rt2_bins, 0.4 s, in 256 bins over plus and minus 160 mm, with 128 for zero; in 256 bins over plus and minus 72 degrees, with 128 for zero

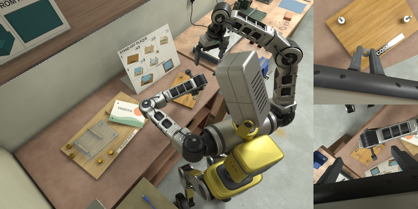R 341 20 435, 0 0 -100, 0 100 0, 110. L 435 23 102, 42 -5 -91, -11 -99 0, 17. Base. Camera -204 481 1030, 54 -21 -81, -37 -93 0

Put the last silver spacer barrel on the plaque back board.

0 128 128 128 128 128 128 0 128 128 118 128 128 128 218 128 128 128
